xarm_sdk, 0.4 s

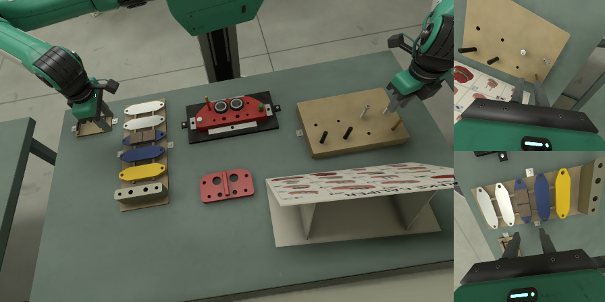R 408 -418 954, 0 0 -100, 99 -12 0, 41. L 616 347 949, -1 0 -100, -13 99 0, 22. Base. Camera 918 -126 1541, -46 2 -89, 25 96 -11
right.set_servo_cartesian([408.5, -417.9, 954.0, 179.9, 0.0, 83.1])
right.set_gripper_position(318)
left.set_servo_cartesian([616.1, 346.7, 948.6, 179.9, -0.6, -172.7])
left.set_gripper_position(166)
base.move(0.0, 0.0, 0.0)

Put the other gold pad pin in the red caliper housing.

right.set_servo_cartesian([408.5, -417.9, 953.9, 179.9, 0.0, 83.1])
left.set_servo_cartesian([631.6, 378.9, 926.2, 179.8, -0.7, -171.7])
base.move(0.0, 0.1, 0.0)
